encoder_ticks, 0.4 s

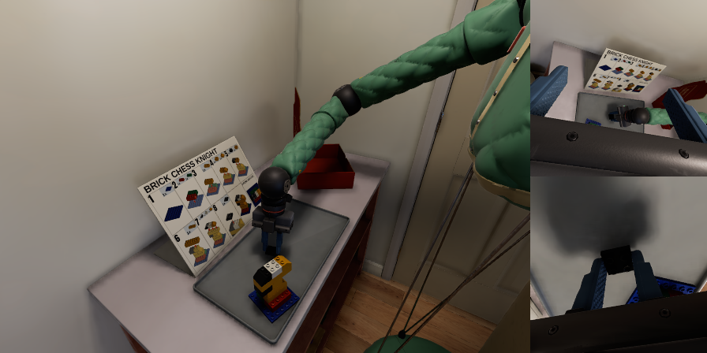R joints 60 15 -99 99 -120 69 -15, 564 181 869, -4 18 -98, -97 -23 0, 30. L joints 6 65 32 123 -88 84 28, 608 542 1471, 65 -41 -64, -15 -89 42, 110. Torso joints 914. Camera 264 652 1437, 48 -72 -50, -85 -53 -4
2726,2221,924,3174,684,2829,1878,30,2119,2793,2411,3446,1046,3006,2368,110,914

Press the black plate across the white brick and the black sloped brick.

2743,2186,973,3240,667,2918,2102,0,2118,2792,2412,3446,1046,3007,2367,110,914
